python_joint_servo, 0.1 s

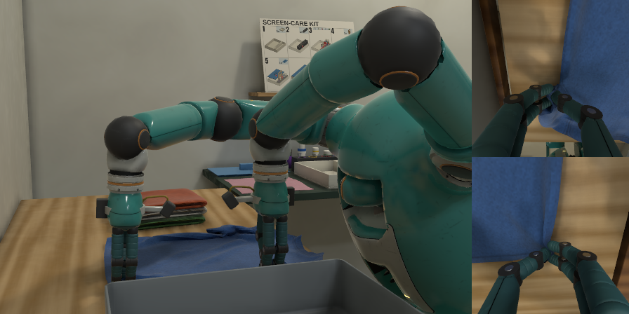R joints 127 17 -88 39 101 -84 -38, 636 60 32, 6 0 -100, 6 100 1, 0, tips 0 -8 145, 12 3 146, -12 2 147. L joints 143 65 -108 129 -76 66 -8, 395 115 47, 1 0 -100, -6 -100 0, 0, tips 0 8 146, 12 -3 146, -12 -3 148. Torso joints 350. Base. Camera 712 921 357, -30 -94 -14, -95 30 0
right.servo_j([2.209, 0.292, -1.536, 0.683, 1.769, -1.464, -0.656])
right.gripper.move(0.000)
right.move_thumb(0.000, -0.008, 0.145)
right.move_index(0.012, 0.003, 0.146)
right.move_middle(-0.012, 0.002, 0.147)
left.servo_j([2.499, 1.131, -1.877, 2.245, -1.318, 1.148, -0.140])
left.gripper.move(0.000)
left.move_thumb(0.000, 0.008, 0.146)
left.move_index(0.012, -0.003, 0.146)
left.move_middle(-0.012, -0.003, 0.148)
torso.move(0.350)
base.move(0.000, 0.000, 0.000)

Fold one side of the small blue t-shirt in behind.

right.servo_j([2.218, 0.314, -1.531, 0.712, 1.770, -1.473, -0.648])
right.move_thumb(0.000, 0.024, 0.124)
right.move_index(0.012, -0.020, 0.132)
right.move_middle(-0.012, -0.025, 0.130)
left.servo_j([2.537, 1.118, -1.866, 2.230, -1.269, 1.164, -0.149])
left.move_thumb(0.000, -0.024, 0.124)
left.move_index(0.012, 0.020, 0.132)
left.move_middle(-0.012, 0.025, 0.130)
